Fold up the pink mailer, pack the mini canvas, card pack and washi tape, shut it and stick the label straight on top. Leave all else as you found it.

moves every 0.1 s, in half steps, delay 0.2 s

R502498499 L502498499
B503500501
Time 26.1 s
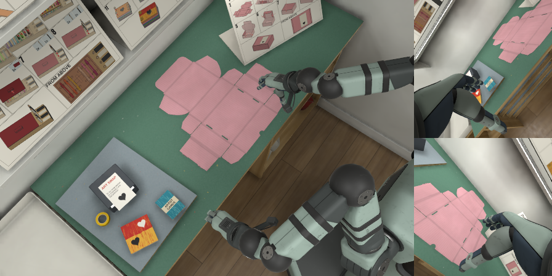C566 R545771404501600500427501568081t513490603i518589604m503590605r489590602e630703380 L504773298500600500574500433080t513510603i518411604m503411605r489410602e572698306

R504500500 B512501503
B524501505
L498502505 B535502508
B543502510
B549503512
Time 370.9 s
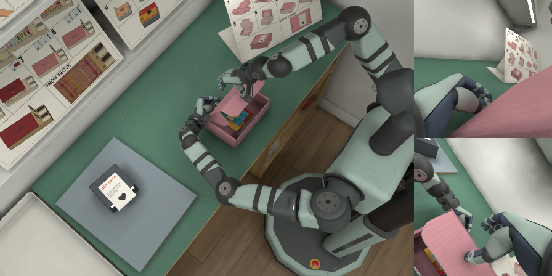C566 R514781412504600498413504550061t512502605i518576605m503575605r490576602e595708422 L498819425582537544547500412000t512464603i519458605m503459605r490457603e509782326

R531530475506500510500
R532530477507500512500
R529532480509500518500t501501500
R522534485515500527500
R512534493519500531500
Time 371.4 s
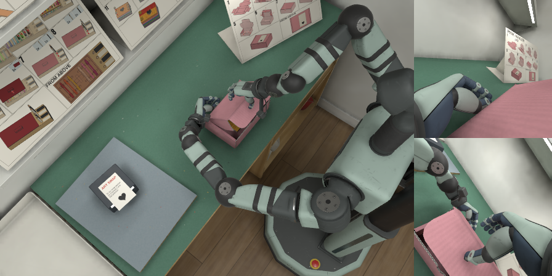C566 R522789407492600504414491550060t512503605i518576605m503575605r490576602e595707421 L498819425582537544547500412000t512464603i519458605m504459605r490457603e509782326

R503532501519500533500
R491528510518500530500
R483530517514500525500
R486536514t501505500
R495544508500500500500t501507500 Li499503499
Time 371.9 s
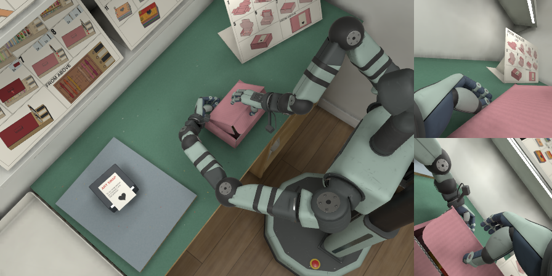C566 R521797407468593519419463546064t513499604i518576605m503575605r490576602e587711413 L498819425582537544547500412000t512464603i519457605m504459605r490457603e509782326

R501546502495502491500
R504544500493502488500t500506501
R504528500496500491500t499505501
Ri500498500
R503504501499500498500
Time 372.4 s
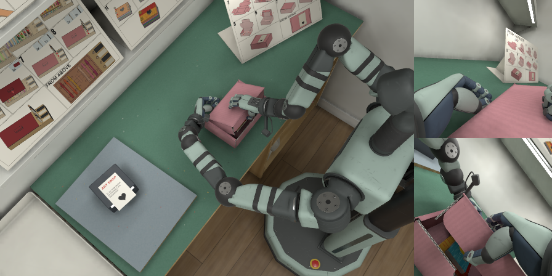C566 R520807408472595516418468547063t514502604i518578605m503577605r490576602e583716414 L498819425582537544547500412000t512464603i518458605m504459605r490457603e509782326

Ri500497500
R504504500499500496500t498506500
R509506496492500486500i500496501m500498501e508504525
R513510490486498475500m500497501
R515512490484498470500t499506500i500495501
R516514487483498468500i500496500m500498500r500499500
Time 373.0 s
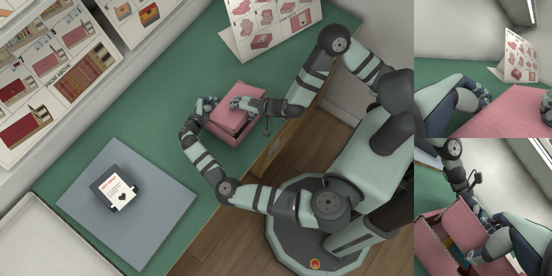C566 R521808407478597513416474548063t513503604i518578605m503579605r490576602e584716418 L498819425582537544547500412000t512464603i518458605m504459605r490457603e509782326

R518514486481498469500t500510500i500494500m500496499r500497500
R518514486481500469500
R518512486486500475500t501510500i500494501m500494500r500496500
R520512486491500482500t500494500i500501500m500496501r500501500
R513508490t500491500i500504500m500498501r500503500
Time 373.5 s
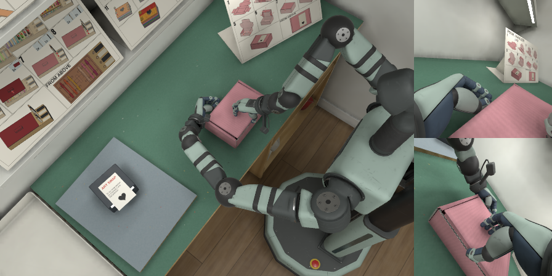C566 R526811403503600498413504549052t513511604i517573605m503578605r490574602e586717422 L498819425582537544547500412000t512464603i518458605m504459605r490457603e509782326

hold
Rm501498501
R506508498t500498500m501497501
R506506498 L497498497
R506492498 L467484483500496500500
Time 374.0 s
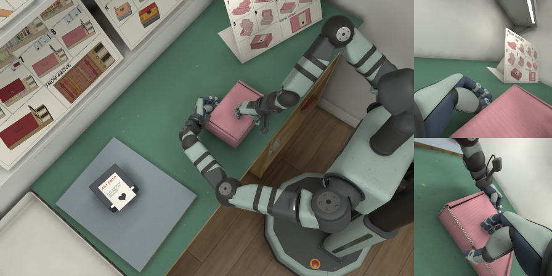C566 R528812402508600496413508549060t513504605i517576605m503577605r490576602e586717422 L498819425582537544547500412000t512464603i518458605m504459605r490457603e509782326

R506474500497498497500m501496501 L437468465500492500500
R514456508m501498500 L430448446500492500500
R527446515m500501500 L442434434499496503500
R541444523i500499500 L458430424498498511500
R550444530 L470434422496498519500
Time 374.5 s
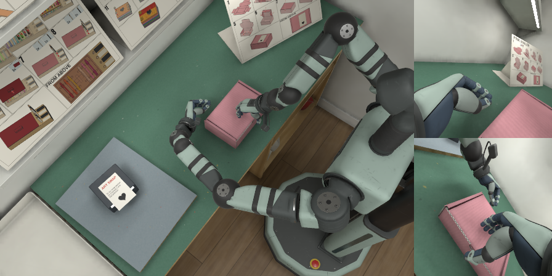C566 R530806402509599495413510548060t513503605i517576605m504574606r490576602e592712424 L485812417580537548551500414000t512464603i518458605m504459605r490457603e505776319

R554444535e566472537 L486448426493494526500
R555448537501498502500e572478541 L501462435492492533500
R558454540502492506500e579484544 L506472440491492538500
R558460544504488509500e587494548 L508474443491494538500
R550470545504484511500 L508474443491494538500
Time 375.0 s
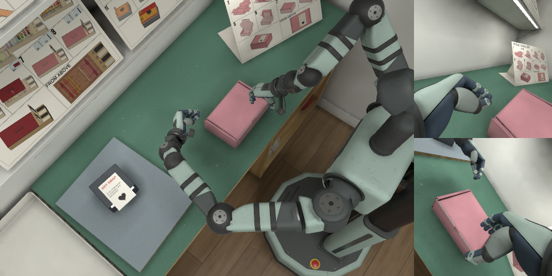C566 R542792410508600495412509547060t513503605i517575605m504575606r490576602e611704434 L480799398567556549555507417000t512464603i518458605m504459605r490457603e503767296

R540482542503480514500 L511476444490494536500e514480437
R534488538505476517500 L508476443490492536500e517482438
R534492538505476517500 L508476443491492538500e522486440
R534492538505478517500 L510476443491492538500
R533492536505478517500 L511476444491494538500
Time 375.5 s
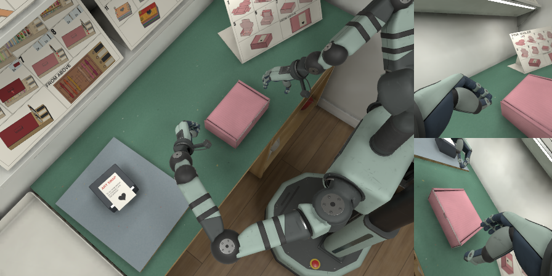C566 R553786421495600499405496531060t513503605i517575605m504575606r490576602e634710448 L480794383541578547556519419000t512464603i518458605m504459605r490457603e508761278

R533494536507478517500 L511478444490494536500
R532492537507478517500 L508478443490492536500
R532492537505476517500 L510478443490492536500
R531494535504478516500 L509478447492494535500
R519496522504486511500 L507486467494496524500
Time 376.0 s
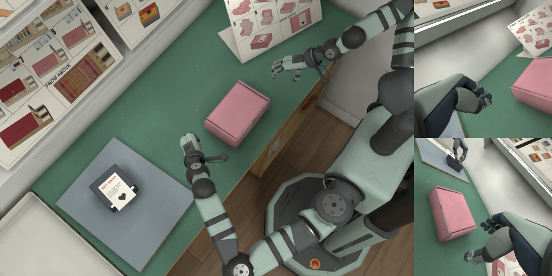C566 R560784431480598501403480511060t513503605i517575605m504575606r490576602e658729457 L481788368509591541553530421000t512464603i518458605m504459605r490457603e515757263

R507498508 L502494489
hold
hold
hold
hold
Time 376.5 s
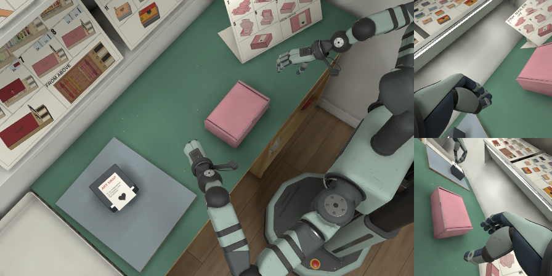C566 R563784435474596501404474502060t513503605i517575605m504575606r490576602e664736458 L482786362496593538551534421000t512464603i518458605m504459605r490457603e518757260

R506496498
R506496498499500498500 L504498499
hold
R502498499500500500500
L502498499
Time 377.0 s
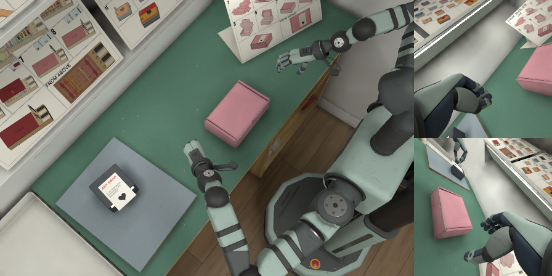C566 R564783435474597501403474502060t513503605i517575605m504575606r490576602e664736458 L482786362496593538551534421000t512464603i518458605m504459605r490457603e518757260

R502500499
Lt500499500i500500501
Lt500509502i501488503m499493502r500503498
Lt500523503i502471503m500478504r502512485
Lt499538501i502464500m501461502r503514467
Lt501534499i501468497m502462499r502506461
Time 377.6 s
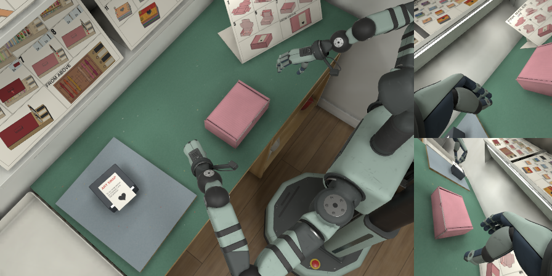C566 R564783435474597501403474502060t513503605i517575605m504575606r490576602e664736458 L482786362496593538551534421012t512473605i519446608m503451608r490463598e518757260

Lt501523497m502476497r500497470
Lt501513497i500488497m501487497
Li500494498
Lr500499499
hold
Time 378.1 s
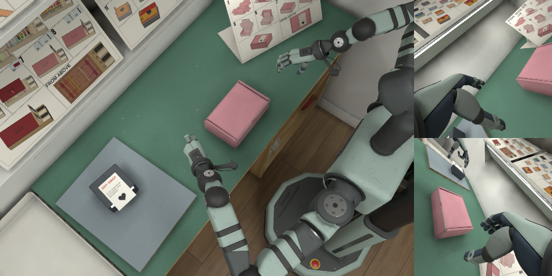C566 R564783435474597501403474502060t513503605i517575605m504575606r490576602e664736458 L482786362496593538551534421080t513509603i520413605m505412606r492467556e518757260

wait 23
L499498496t500499501i499500500
L483500479503496503500t500491501i500504500m500503499
L466502462505494509500t500488501i500507500m500507499
L458504452507492512500t500489501i500509500m500510500
L457504450509492512500t500492500i500508499m500510500
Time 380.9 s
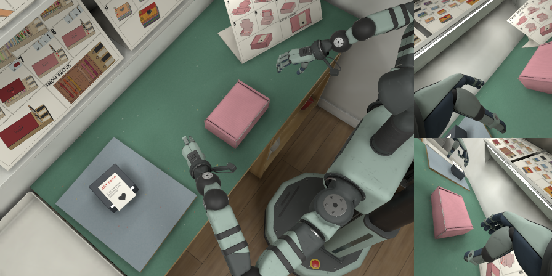C566 R564783435474597501403474502060t513503605i517575605m504575606r490576602e664736458 L478786358493592539552537423076t512505604i520417606m505414605r492467556e521757257

L457504450508492510500i500507499m500511500
L456504453506492510500t500497498i500509500m500511500
L456504453507492512500t500494499i500510500m500511500
L456504453509490512500t500491500i500511500m500511500
L457506450508490510500t500489500i500505500m500505500
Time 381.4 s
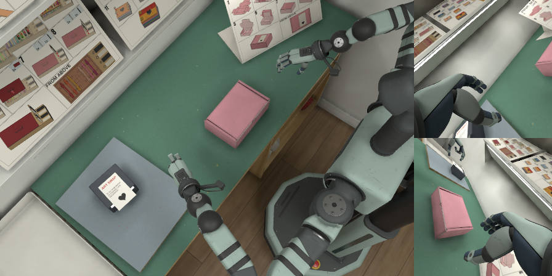C566 R563783435474597501403474502060t513503605i517575605m504575606r490576602e664736458 L466788346481588544553547429050t512494604i520431605m505431605r492467556e528757250

L458506452506492510500t500490500i500505500m500505500
L455504451507492512500t500496500m500504500
L456504453507492512500t500497500i500503500m500503500
L458504452508490510500t500497500i500502500r500500499
L456504453508490510500t501487497i499507498m500506498r500500498
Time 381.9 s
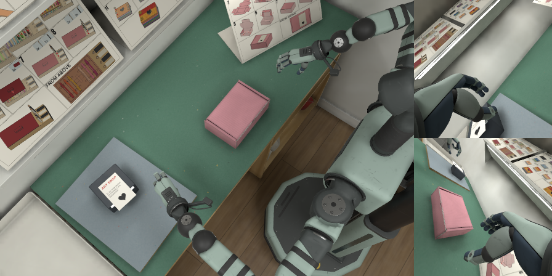C566 R563783435474597501403474502060t513503605i517575605m504575606r490576602e664736458 L454789333469582548553557437030t513483604i520440605m505440605r492467556e532758246

L456504453507492512500t500499500i500501500m501500500r500499500
L456504453507492512500i500498501m500499501r500500501
L458504452506492510500i501497501m500497501r500500501
L455510457508492510500
L448530471508492510500
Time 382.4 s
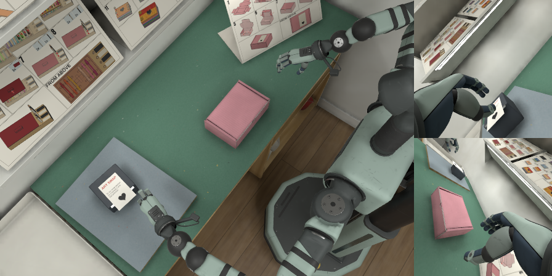C566 R563783435474597501403474502060t513503605i517575605m504575606r490576602e664736458 L441790320457576550551565445026t512480604i520441606m505441605r492466556e533758246

L444546488505492509500
L461536500502496506500
hold
hold
hold
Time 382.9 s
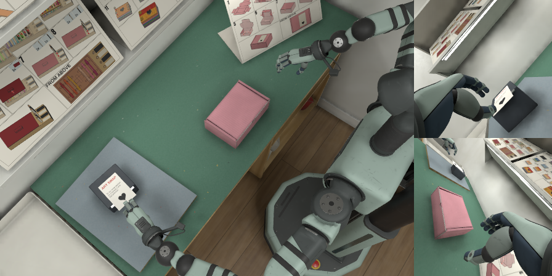C566 R563783435474597501403474502060t513503605i517575605m504575606r490576602e664736458 L430798316451571550550570449027t512481604i520441605m505440605r492466556e526761252

hold
hold
L498498501
L498498501
hold
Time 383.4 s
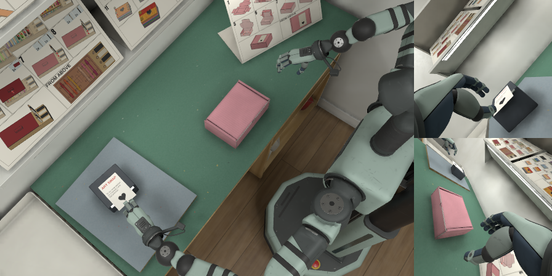C566 R563783435474597501403474502060t513503605i517575605m504575606r490576602e664736458 L430798316451571550550570449027t512481604i520441605m505440605r492466556e526761252

hold
hold
L482524520
L463546538
L462546541
L475528529e473524536
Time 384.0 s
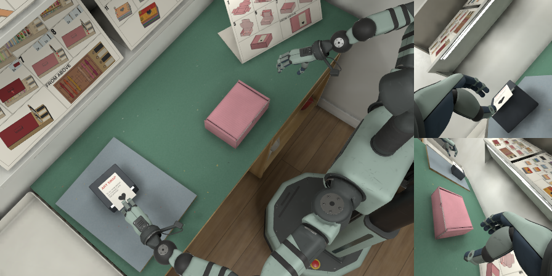C566 R564783434474597501403474502060t513503605i517575605m504575606r490576602e664736458 L426802320451571550550570449027t512481604i520441605m505440605r492466556e521763257

L484516519e482522526
L489512515
L492504512
hold
hold
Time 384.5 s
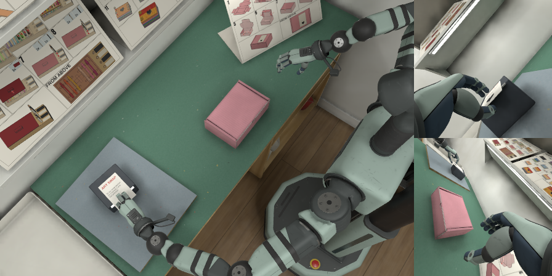C566 R564783434474597501403474502060t513503605i517575605m504575606r490576602e665736458 L421808326451571550549571449027t512481604i520441605m505440605r492466556e516768264

hold
hold
hold
Lt500497500i500504500m500503500
Lt500495500i500505500m500505500
Li500506500
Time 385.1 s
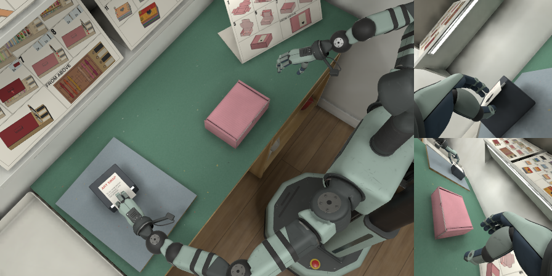C566 R563783434474597501403474502060t513503605i517575605m504575606r490576602e665736458 L421808326451571550549570449026t512480604i520442605m505441605r492466556e516768264

Lt500496500i500506500m500505500
Lt500497500i500506500m500505500
Lt500497500i500506500m500505500
Lt500496500i500506500m500505500
Lt500496500i500506500m500505500
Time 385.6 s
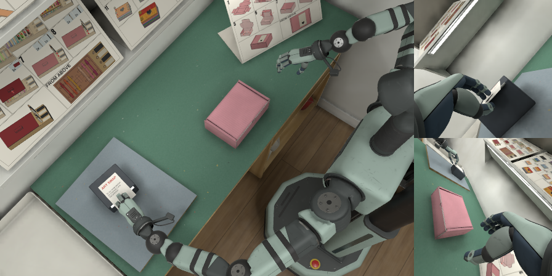C566 R563783435474597501403474502060t513503605i517575605m504575606r490576602e665736458 L421808326451571550549570449012t513474604i520451606m505449605r492466556e516768264

Lt500496500i499506499m500505500
Lt500501500i499501499m500505500
Lt500499500i499502499
Lt501492497i499505498m500502498r500500499
Lt501485495i498508497m499505496r500500497
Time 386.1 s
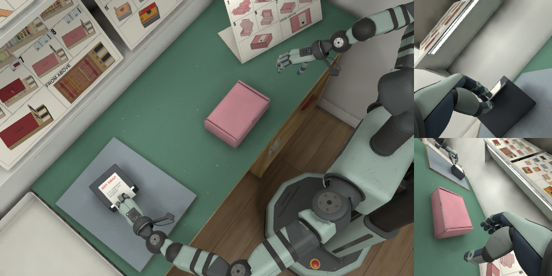C566 R564783435474597501403474502060t513503605i517575605m504575606r490576602e665736458 L421807326450571550549571449006t513473605i520455605m505454606r492466556e516768264

Lt502482493i498510496m499508495
Lt501486495
L502504499i497511496m500508496r500500498
Lr500500498
L502506499499500498500t501489496r500500498
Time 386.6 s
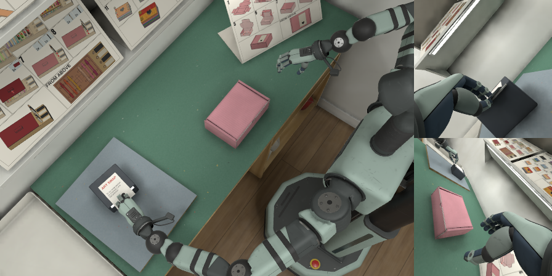C566 R564783435474597501403474502060t513503605i517575605m504575606r490576602e664736458 L420807326450570551549571450000t513468603i520457606m505455604r492466551e516768264

Li497511495r500500498
Lr500500498
L503496501
L499480503m499506497r500499498
L495460508
L489444515
L486436518
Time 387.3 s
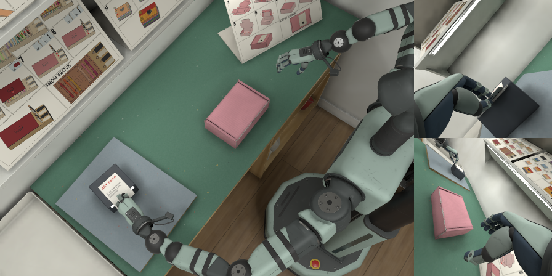C566 R563783435474597501403474502060t513503605i517575605m504575606r490576602e664736458 L420805326451571551550571450000t513467603i521458605m505458603r492466549e516766264

L481436522t501488496m500503499r499499499
L484438519
L492438512
L503436497t502489496m500505498r500499499
L517438483
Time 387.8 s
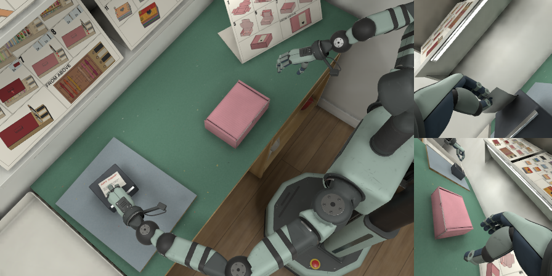C566 R563783435474597501403474502060t513503605i517575605m504575606r490576602e665736458 L415789331451571551550571450000t512467603i520460604m505457604r491464547e514761266

L521454481
L513476490
hold
hold
L502500499
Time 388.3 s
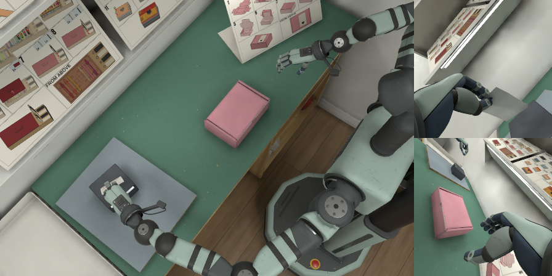C566 R564783434474597501403474502060t513503605i517575605m504575606r490576602e665736458 L418779328451571551550571450000t512467603i520460604m506457605r491464546e516759262

L504498499
hold
hold
L533498534
L566500571500498500500
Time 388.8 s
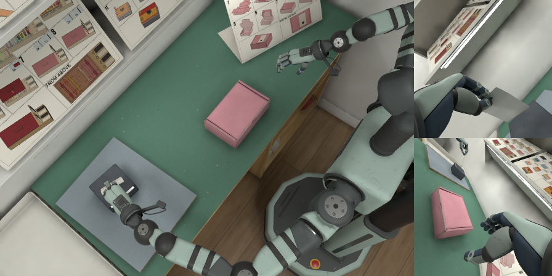C566 R564783434474597501403474502060t513503605i517575605m504575606r490576602e665736458 L418779328451571551550571450000t512467603i520460604m506457605r491464546e517759262

L584498588
L584498588
L581498587502500499500
Re498498501 L579500587e490506513
L579500587502498499500
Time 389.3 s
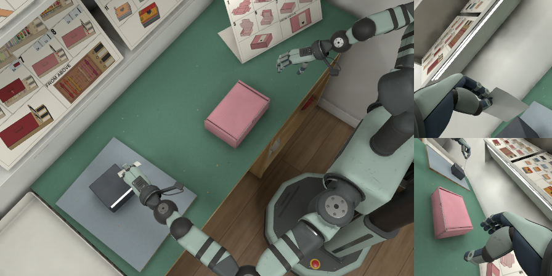C566 R564783435474597501403474502060t513503605i517575605m504575606r490576602e665736458 L434779347450571550551571450000t512467603i520460604m506457605r491464546e518758260

L580502585i496509496m499505497
L581500587
L581500587501500497500
L578500585
L580500585502498499500e470506565
